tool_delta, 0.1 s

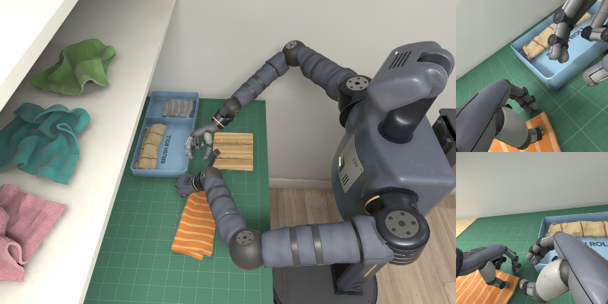R -109 948 744, -10 64 -76, -99 0 13, 33, tips 15 23 124, 24 71 125, 7 71 125, -10 40 66, -21 39 59. L -135 1034 659, 6 98 20, 96 -1 -26, 29, tips 15 -25 124, 24 -69 126, 6 -69 126, -10 -40 66, -21 -39 59. Base. Camera 1840, 0 78 63, 100 0 0

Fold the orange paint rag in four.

R500500500500500500499t500500500i500501500m500499500r500500499l501500500 L498500507499500500499t500500500i500500500m500501500r500500500l500500500 B500500500
